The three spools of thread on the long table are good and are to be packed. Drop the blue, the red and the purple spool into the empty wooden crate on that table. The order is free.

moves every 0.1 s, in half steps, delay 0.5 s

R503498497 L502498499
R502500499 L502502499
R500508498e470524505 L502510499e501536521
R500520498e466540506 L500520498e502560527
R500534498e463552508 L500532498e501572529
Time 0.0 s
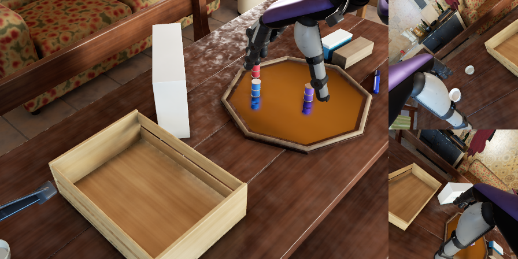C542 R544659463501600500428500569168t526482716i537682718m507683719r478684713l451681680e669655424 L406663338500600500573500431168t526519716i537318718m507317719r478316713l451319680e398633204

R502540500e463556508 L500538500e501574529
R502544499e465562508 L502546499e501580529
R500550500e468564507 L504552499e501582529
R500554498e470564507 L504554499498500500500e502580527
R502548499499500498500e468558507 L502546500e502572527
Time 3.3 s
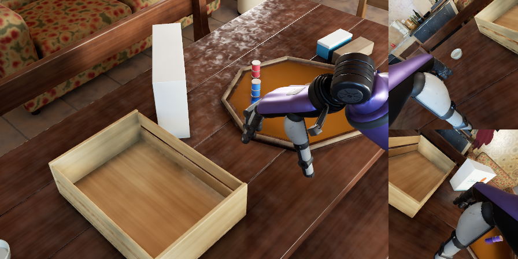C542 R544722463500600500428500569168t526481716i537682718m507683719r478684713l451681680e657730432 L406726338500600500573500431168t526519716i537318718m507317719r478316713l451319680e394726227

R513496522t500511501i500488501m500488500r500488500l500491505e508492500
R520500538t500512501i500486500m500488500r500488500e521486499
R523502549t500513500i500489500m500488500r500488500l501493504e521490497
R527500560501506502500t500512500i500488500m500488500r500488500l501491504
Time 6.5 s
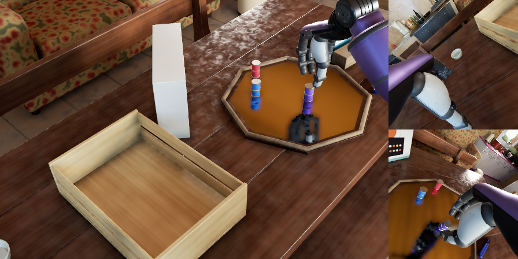C542 R586728559500600496478504597056t526541718i537623720m507624720r478624713l452628691e647712436 L406725338500600500573500431168t526519716i537318718m507317719r478316713l451319680e394726227

hold
hold
hold
hold
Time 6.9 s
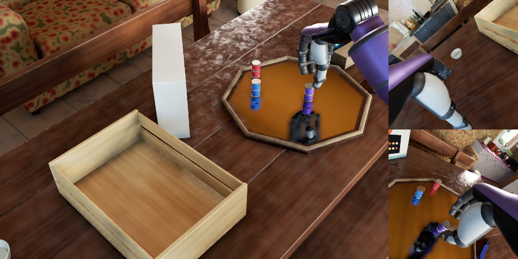C542 R586730560500600500478501598056t526541718i537623720m507624720r478624713l452628691e649714436 L406725337500600500573500431168t526519716i537318718m507317719r478316713l451319680e394726227

hold
R501510502t500503500i500499500m500499500r500495500l500494500
R502524509t501506499i500497499m500498499
R502544511500500502500t500504500i500496500m500496500r500497500l500498500
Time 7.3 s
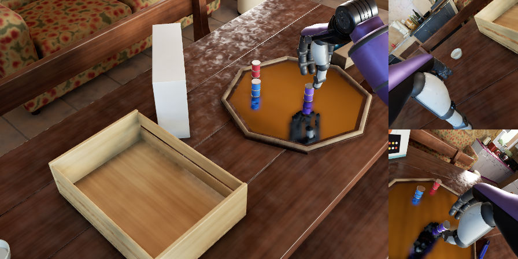C542 R586730560501600500479500598056t526541718i537623720m507624720r478624713l452628691e649714436 L406725337500600500573500431168t526519716i537318718m507317719r478316713l451319680e394726227

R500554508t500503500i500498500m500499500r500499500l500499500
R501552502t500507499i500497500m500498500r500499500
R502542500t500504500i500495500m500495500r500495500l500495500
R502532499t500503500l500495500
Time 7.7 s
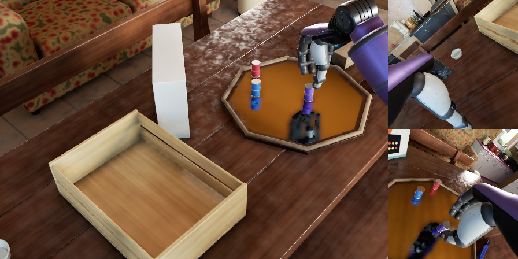C542 R586731561501600500479500598056t526541718i537623720m507623720r478623713l452626691e649714436 L406725337500600500573500431168t526519716i537318718m507317719r478316713l451319680e394726227

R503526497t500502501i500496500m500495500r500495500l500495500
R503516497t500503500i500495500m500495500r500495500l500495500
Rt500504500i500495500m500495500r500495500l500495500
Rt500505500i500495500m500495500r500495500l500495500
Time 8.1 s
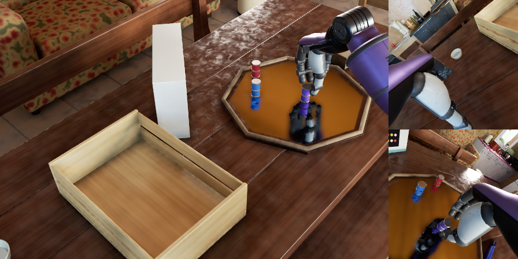C542 R586741563500600499478501598046t526547717i537619719m507621719r478619713l452623691e650719435 L406725338500600500573500431168t526519716i537318718m507317719r478316713l451319680e394726227

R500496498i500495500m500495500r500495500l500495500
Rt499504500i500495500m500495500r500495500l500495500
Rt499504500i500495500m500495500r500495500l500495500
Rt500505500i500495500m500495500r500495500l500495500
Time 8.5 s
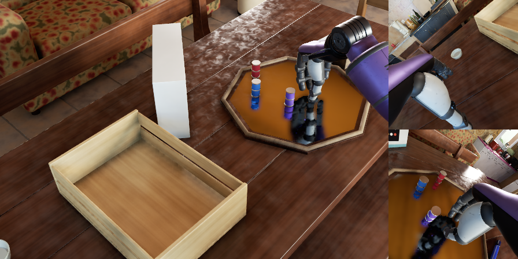C542 R586747563500600500478500598035t527552718i536613719m507613719r478613713l452616691e653723434 L406725338500600500573500431168t526519716i537318718m507317719r478316713l451319680e394726227

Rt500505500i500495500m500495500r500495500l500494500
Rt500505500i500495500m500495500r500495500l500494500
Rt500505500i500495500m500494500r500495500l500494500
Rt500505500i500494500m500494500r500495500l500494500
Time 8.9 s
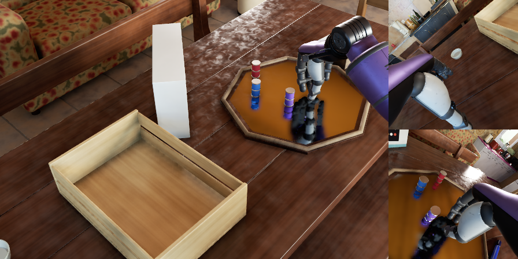C542 R586747563500600499478501598023t527557718i536606719m507607719r478606713l452609691e652723434 L406725338500600500573500431168t526519716i537318718m507317719r478316713l451319680e394726227

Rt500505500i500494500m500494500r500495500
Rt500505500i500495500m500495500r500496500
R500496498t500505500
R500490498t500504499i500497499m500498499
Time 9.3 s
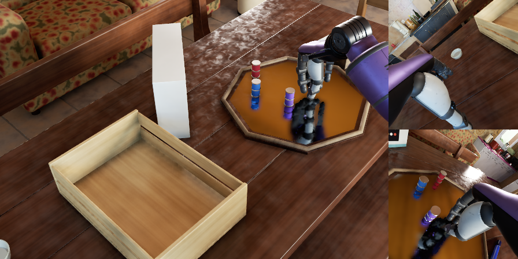C542 R586747563500600499479500598011t526563718i536600720m507600720r478599713l452602691e652723434 L406725337500600500573500431168t526519716i537318718m507317719r478316713l451319680e394726227

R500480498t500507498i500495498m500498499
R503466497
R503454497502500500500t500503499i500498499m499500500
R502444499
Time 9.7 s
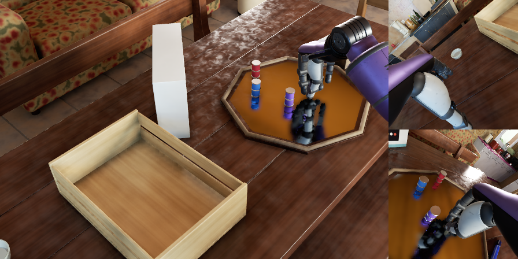C542 R586747563500600499479500598000t527569718i536593720m507593720r478593713l452596691e652723434 L406725337500600500573500431168t526519716i537318718m507317719r478316713l451319680e394726227

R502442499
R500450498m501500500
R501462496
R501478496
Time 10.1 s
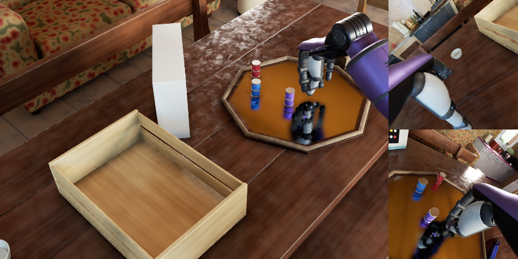C542 R586744563500600499479501598000t526572718i537592720m507590719r478592713l452596691e651721435 L406725338500600500573500431168t526519716i537318718m507317719r478316713l451319680e394726227

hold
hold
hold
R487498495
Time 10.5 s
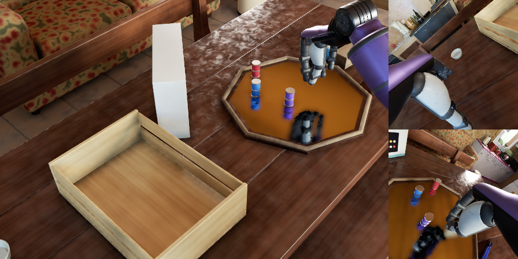C542 R586732563499600500478500598000t526572718i537592720m507590719r478592713l452596691e647715436 L406725337500600500573500431168t526519716i537318718m507317719r478316713l451319680e394726227

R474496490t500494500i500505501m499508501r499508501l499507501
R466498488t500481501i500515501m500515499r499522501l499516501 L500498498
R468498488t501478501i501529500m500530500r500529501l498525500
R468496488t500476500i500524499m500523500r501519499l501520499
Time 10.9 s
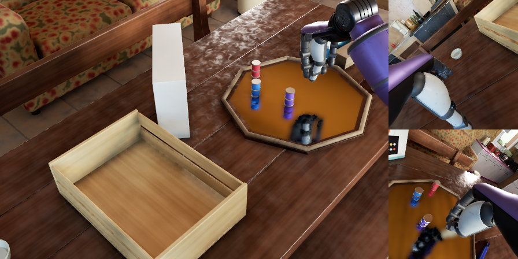C542 R586730563500600500479500598000t526572718i537592720m508590719r478592713l452596691e647714436 L406725338500600500573500431168t526519716i537318718m507317719r478316713l451319680e394726227

R468496488i500515499m500515501r501510499l502513499
R468496488l501507499
R470498489l500504500
R468498488500502500500
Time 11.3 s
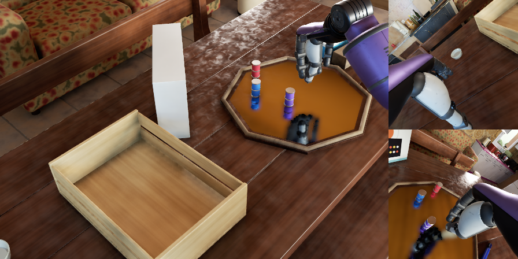C542 R582730562500600500479500598008t526564718i537598720m507598719r478602714l451604692e645714436 L406725337500600500573500431168t526519716i537318718m507317719r478316713l451319680e394726227

R470498489t500505500i499496500m500496500r500495500l500495500
R481510491m500495500l500495500
R497528495i500496500l500496500
R502550499t500503500i500499500m500499500e496522499
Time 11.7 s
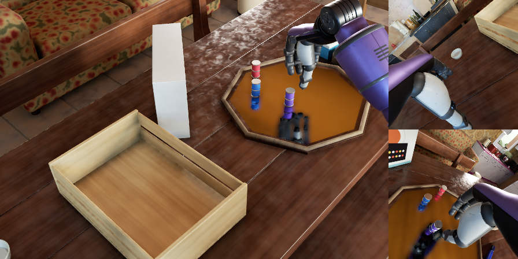C542 R574729560500600500479500598055t526541718i537623719m507623719r479623713l452626691e640714437 L406725337500600500573500431168t526519716i537318718m507317719r478316713l451319680e394726227

R502560499t500501500i500499500
R502554499i500499500
R502542499t500504500i500496500m500496500r500495500l500496500
R502534499t500505500i500496500m500495500l500495500
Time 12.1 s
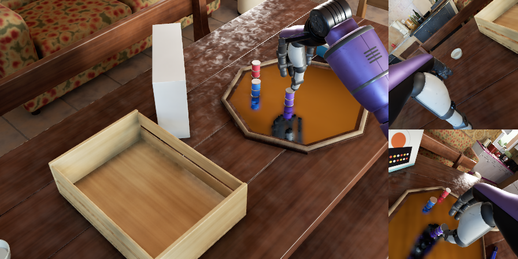C542 R568730558500600500480500598049t526544718i536620719m507619719r479620713l452624691e637715437 L406725337500600500573500431168t526519716i537318718m507317719r478316713l451319680e394726227

R502528499t500505500i500496500m500495500r500494500l500495500
R502516499t500505500i500496500m500495500r500495500l500495500
Rt499504500i500496500m500495500r500494500l500494500
Rt499504500i500495500m500495500r500494500l500494500
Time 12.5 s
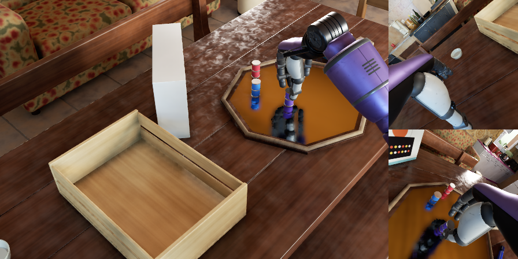C542 R568742558500600501479499598046t527547718i537618719m507618719r479619713l452622691e642721436 L406725338500600500573500431168t526519716i537318718m507317719r478316713l451319680e394726227

Rt500504500i500495500m500495500r500494500l500494500
Rt500505500i500495500m500495500r500494500l500494500
Rt500505500i500495500m500495500r500494500l500494500
Rt500501500i500499500m500499500r500498500l500497500
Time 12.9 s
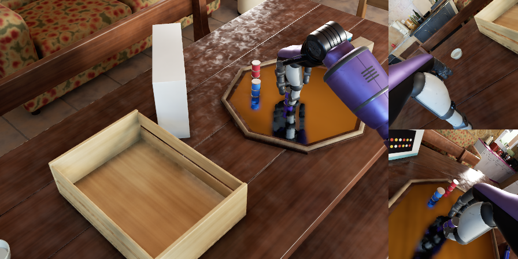C542 R568748558500600500479500598034t527552718i537613719m507612719r479611713l452616691e643725435 L406725338500600500573500431168t526519716i537318718m507317719r478316713l451319680e394726227

Rt500506498i500498499m500499499
Rt501511496i500496498m500498498
Rt501514496i500494498m500496498
Rt501510497m500497498
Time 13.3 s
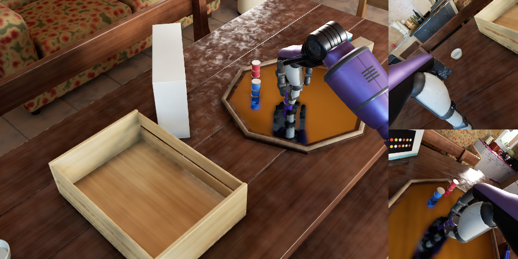C542 R568748558500600500479500598023t526557718i537607719m507606720r479604713l451608691e643725435 L406725337500600500573500431168t526519716i537318718m507317719r478316713l451319680e394726227

Rt501507499m500496499r500499500l500499500
Rt501507498
Ri499495499
Rm500497499
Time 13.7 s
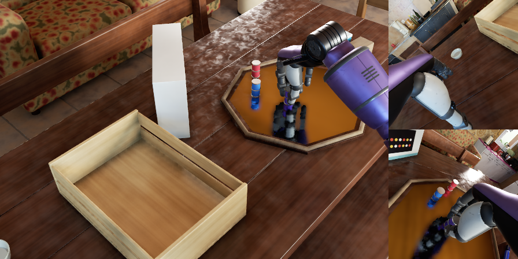C542 R568748558500600500479500598020t526559717i537607719m507605719r479601713l452605691e643725435 L406725337500600500573500431168t526519716i537318718m507317719r478316713l451319680e394726227

hold
R501490496
R501480496
R502464499t500509498i500494498
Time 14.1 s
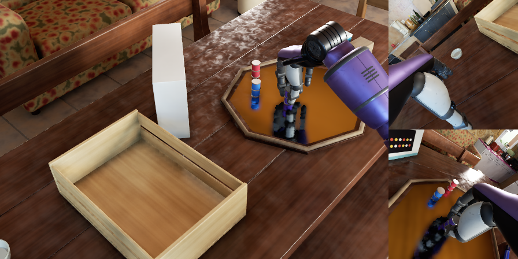C542 R568748558500600500479500598020t526559718i537606719m507605719r479601713l452604691e643725435 L406725337500600500573500431168t526519716i537318718m507317719r478316713l451319680e394726227

R502452499t500508498
R500444498t500509498
R501444496t501508498i500495499
R500450498t501510498
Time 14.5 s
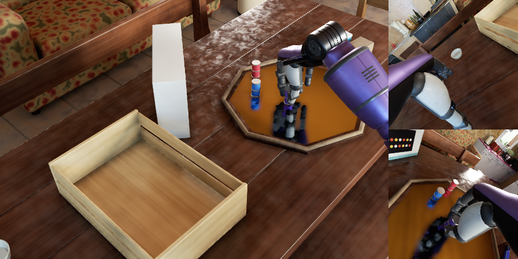C542 R568747558500600500479500598020t527559717i536607720m507605719r479601713l452604691e643724435 L406725338500600500573500431168t526519716i537318718m507317719r478316713l451319680e394726227

R500460498t501508498
R500478498
hold
R502500499
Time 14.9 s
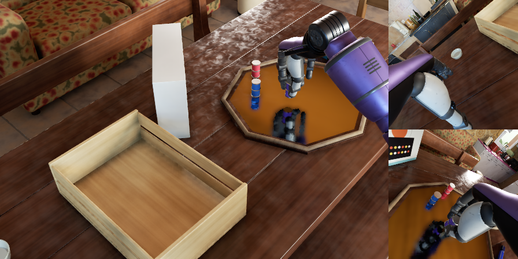C542 R569739558500600500479500598020t526559717i537606719m507605719r479601713l452604691e640720436 L406725337500600500573500431168t526519716i537318718m507317719r478316713l451319680e394726227

Ri499495498
hold
hold
hold
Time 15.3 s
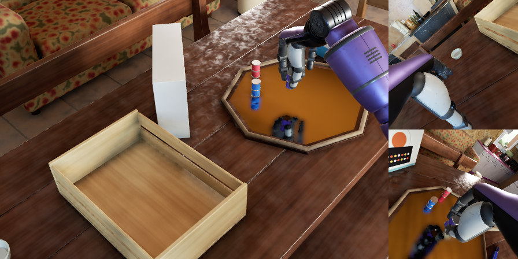C542 R568730558500600500479500598020t526559717i537606720m507605720r479601713l452604691e637715437 L406725337500600500573500431168t526519716i537318718m507317719r478316713l451319680e394726227

R503496497
hold
hold
R500498498
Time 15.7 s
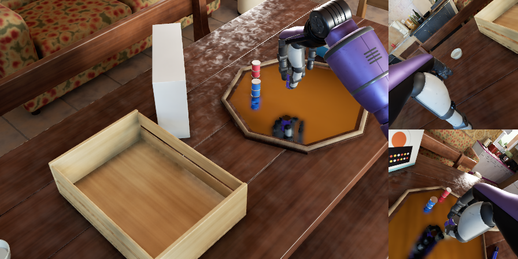C542 R568730558500600500479500598020t526559717i537606719m507605720r479601713l452604691e637715437 L406725337500600500573500431168t526519716i537318718m507317719r478316713l451319680e394726227

hold
R498488493
R493466488
R477448474t501509498
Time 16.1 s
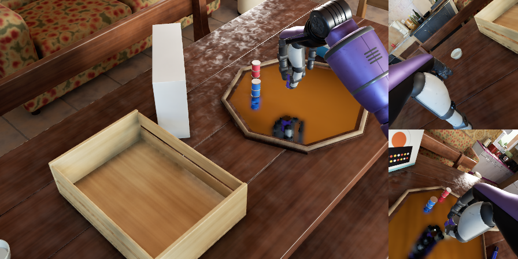C542 R569730558500600500479500598020t526559717i537606719m507605720r479601713l452604691e638715437 L406725337500600500573500431168t526519716i537318718m507317719r478316713l451319680e394726227

R459440455t501510497i500494498m501496498
R443448437500498498500t501511497i500493498e454482501
R433460426499494498500t501512497e457488500
R428468423496492499500i499493498
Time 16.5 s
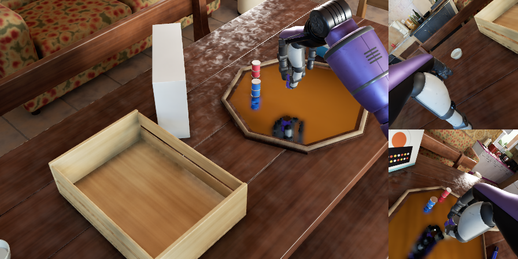C542 R568730558500600500479500598020t526559717i537606719m507605720r479601713l452604691e637715437 L406725338500600500573500431168t526519716i537318718m507317719r478316713l451319680e394726227

R426476421496492499500
R426482421496490499500
R425486418494490501500
R425490418492488500500
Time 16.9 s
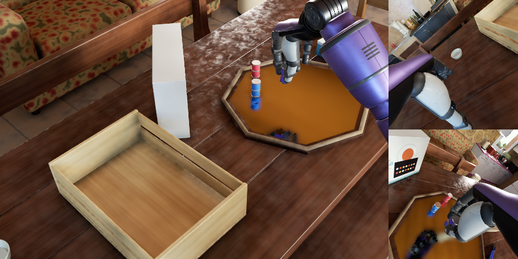C542 R560719550499600501479498598019t526560717i537606719m507605719r479601713l452604691e634712437 L406725337500600500573500431168t526519716i537318718m507317719r478316713l451319680e394726227

R423492420494488499500
R422492422494488499500e438498493
R420492421494488501500e438496493
R420490423496486501500
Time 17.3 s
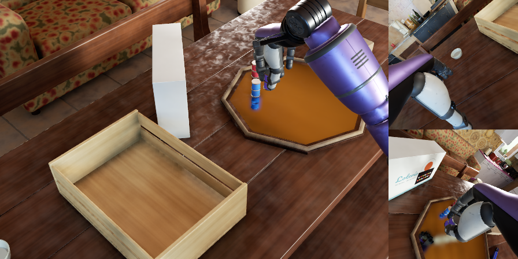C542 R544713533500600503474497597019t526560717i537606719m507605719r479601713l452604691e630714437 L406725337500600499573500431168t526519716i537318718m507317719r478316713l451319680e394726227

R417492425496486499500
R417492427496486499500
R414490428496486501500
R416490431498486501500
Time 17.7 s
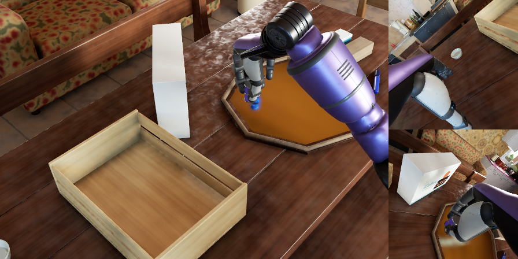C542 R528712516500600502467498594019t526560717i537606719m507605719r479600713l452604691e622715436 L406725337500600500573500431168t526519716i537318718m507317719r478316713l451319680e394726227

R415490432498488500500e430492481
R413492434500488500500
R411490435500488502500
R410490437499486504500
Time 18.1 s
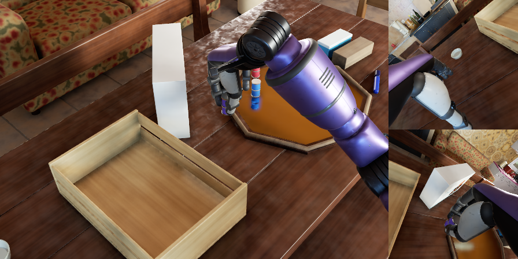C542 R510710501500600501459499591019t526560717i537606719m507605719r479601713l452604691e610715435 L406725337500600500573500431168t526519716i537318718m507317719r478316713l451319680e394726227

R409490441500488502500
R409492441501488502500
R407496441501488504500e431492469
R409504443503490505500e436496468
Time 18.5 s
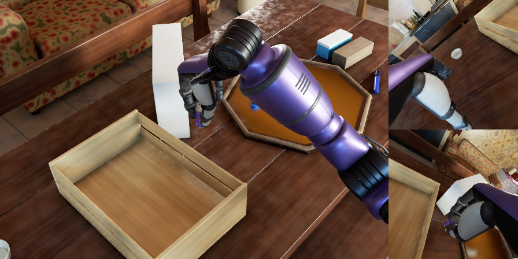C542 R491709487501600500450500587019t526560717i537606719m507605719r479601713l452604691e597712432 L406725337500600500573500431168t526519716i537318718m507317719r478316713l451319680e394726227

R410514446503492505500
R412526446503492505500
R418540447503492505500
R425556451501492504500
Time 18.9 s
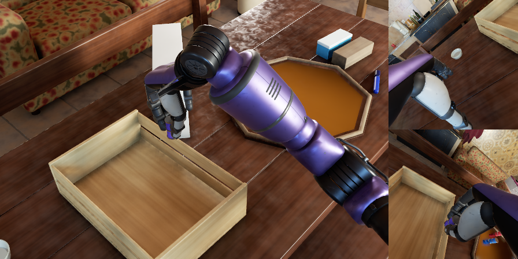C542 R470707474502600499442502582019t526560717i537606719m507605719r479601713l452604691e581709426 L406725337500600500573500431168t526519716i537318718m507317719r478316713l451319680e394726227

R432570457501494504500
R445584464503496505500
R456594471e483566484
R467594476e493564488
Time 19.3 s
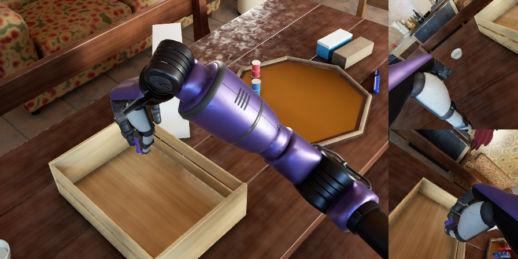C542 R450710463502600499437502577019t526560717i537606719m507605719r479601713l452604691e568706420 L406725337500600500573500431168t526519716i537318718m507317719r478316713l451319680e394726227

R479584485499500504500e496556491
R488568489
R495550495
R499530496t501506498i500496499m500498499
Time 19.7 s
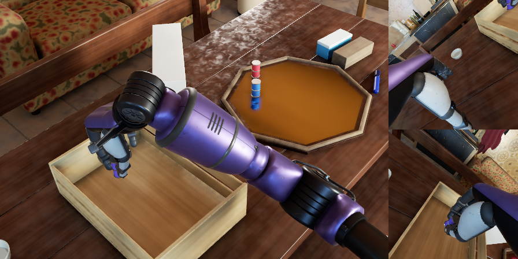C542 R435725454502600500433502574019t526560717i537606719m507605719r479601713l452604691e560714414 L406725337500600500573500431168t526519716i537318718m507317719r478316713l451319680e394726227

R502512499t500501500i500499500m500499500
R502500499t500498500i500502500m500501500r500502500l500502500
Rt500497500i500503500m500503500r500503500l500503500
Rt500497500i500504500m500504500r500505500l500505500
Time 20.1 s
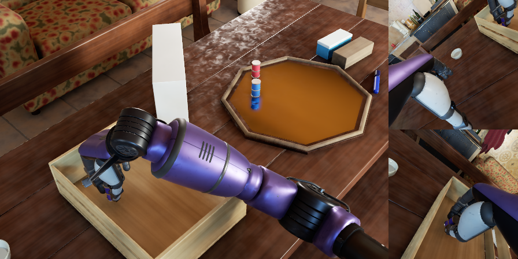C542 R429743450501600500433500574019t526560717i537606719m507605719r479601713l452604691e560725413 L406725337500600500573500431168t526519716i537318718m507317719r478316713l451319680e394726227

Rt500493500i500507500m500507500r500511500l500511500
Ri500504500r500511500l500511500
Ri500501500
hold
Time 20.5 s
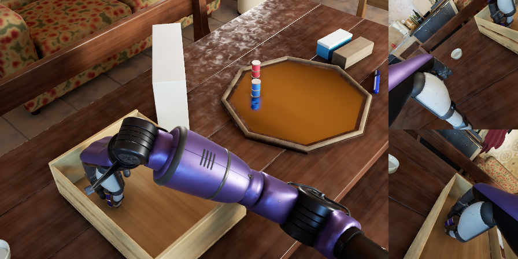C542 R428747450500600500433500574022t526558718i537607719m507606720r479601713l452604691e561728413 L406725337500600500573500431168t526519716i537318718m507317719r478316713l451319680e394726227

hold
hold
hold
R504478501t500492500i500508500m500508500r500507500l500507500
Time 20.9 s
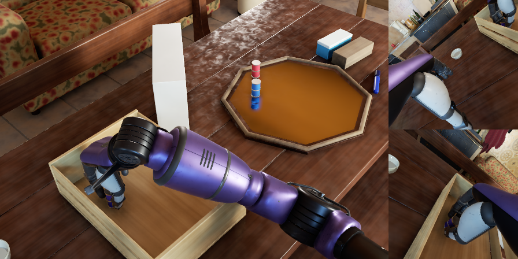C542 R428747450500600500433500574036t526552718i537614719m507613719r479612713l452616691e561728413 L406725337500600500573500431168t526519716i537318718m507317719r478316713l451319680e394726227

R507456504t500490500i500510500m500510500r500509500l500510500
R516426510
R525410514
R540404524500502500500
R553410529502504500500e511450513
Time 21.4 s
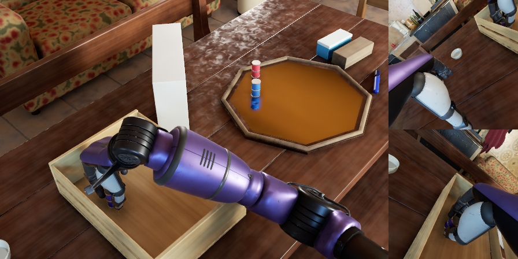C542 R428747450500600500433500574037t526550718i537613719m507614720r479615713l452618691e561728413 L406725337500600500573500431168t526519716i537318718m507317719r478316713l451319680e394726227

R567420537502506500500
R580432544502506500500
R589452548500506500500
R595470551500508500500
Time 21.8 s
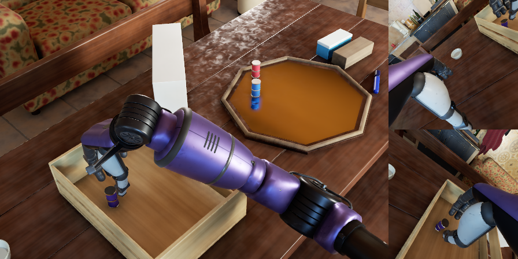C542 R432731453500600500433500574056t526541718i537623719m507623720r478624713l452628691e560721414 L406725337500600500573500431168t526519716i537318718m507317719r478316713l451319680e394726227

R599484552500508500500
R600492555500508498500e559510528
R598500554499508498500
R598506556499510498500
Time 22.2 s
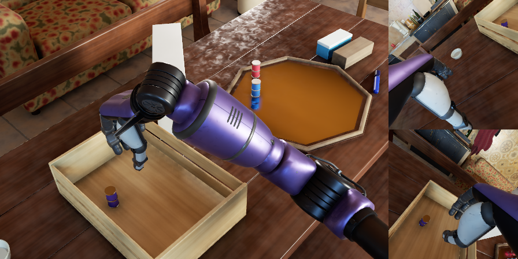C542 R447715461498600503436497577056t526541718i537623719m507623720r478624713l452628691e568713419 L406725337500600500573500431168t526519716i537318718m507317719r478316713l451319680e394726227

R597510560499510498500
R594510564501510496500
R591508567500510498500e554508515
R586508570500510498500e553506513
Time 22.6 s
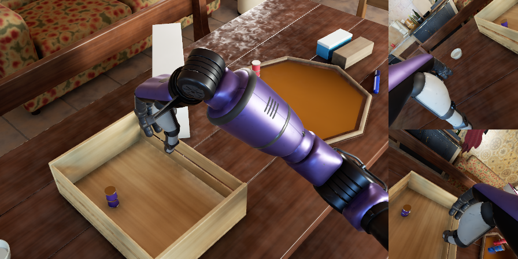C542 R468712472496600506441493581056t526541718i537623719m507623720r478624713l452628691e583716427 L406725337500600500573500431168t526519716i537318718m507317719r478316713l451319680e394726227

R585508576500510498500e545506509
R580508579500510498500e537504507
R575506582502510500500e535504506
R573506583504512501500e534506504
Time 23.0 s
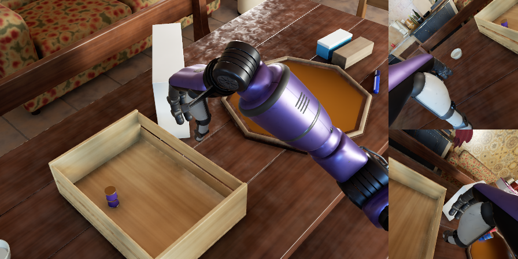C542 R488714485495600508447491584056t526541718i537623719m507623720r478624713l452628691e600721432 L406725338500600500573500431168t526519716i537318718m507317719r478316713l451319680e394726227

R569506589506512501500e528504503
R563506591506510501500e520500501
R558508594506508501500
R555508595506508501500
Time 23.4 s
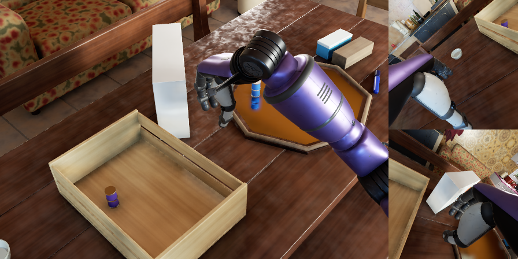C542 R506716502496600508453491588056t526541718i537623719m507623720r478624713l452628691e613722435 L406725337500600500573500431168t526519716i537318718m507317719r478316713l451319680e394726227

R553508595508508502500
R551508596509508504500
R551510596509508504500
R551514596
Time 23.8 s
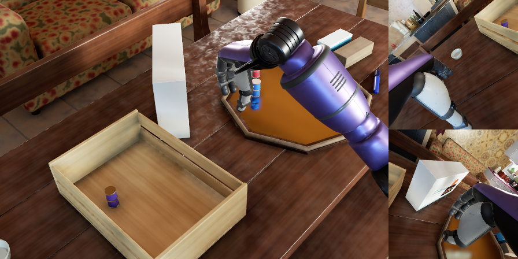C542 R520718522496599509459490591056t526541718i537623719m507623720r478624713l452628691e622721436 L406725337500600500573500431168t526519716i537318718m507317719r478316713l451319680e394726227

R550520592
R546524585
R536530564
R523532541512506501500
